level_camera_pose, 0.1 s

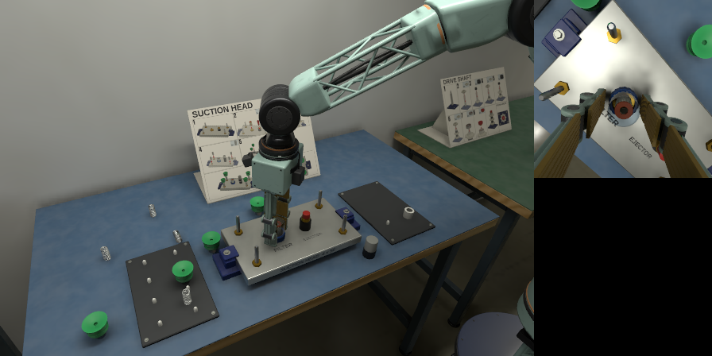R 29 631 670, 0 100 0, 42 0 91, 59. Base. Camera 707, 0 57 82, 100 -1 0
R507658417500600500542500591059 B500500500

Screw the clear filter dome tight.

R507658417500600500530500595037
